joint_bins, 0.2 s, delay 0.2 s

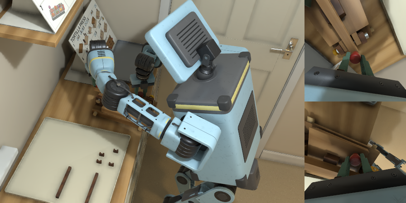R joints 101 30 -77 119 -98 101 136, 399 -92 88, 1 0 -100, -75 -66 -1, 31. L joints 122 -2 -98 51 -79 89 -164, 595 -18 136, 0 0 -100, 59 80 0, 31. Torso joints 430. Base. Camera -84 1152 1380, 22 -67 -71, -91 -41 10

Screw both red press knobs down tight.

130 127 125 127 129 128 66 106 129 128 126 128 130 127 190 90 128 128 128 128
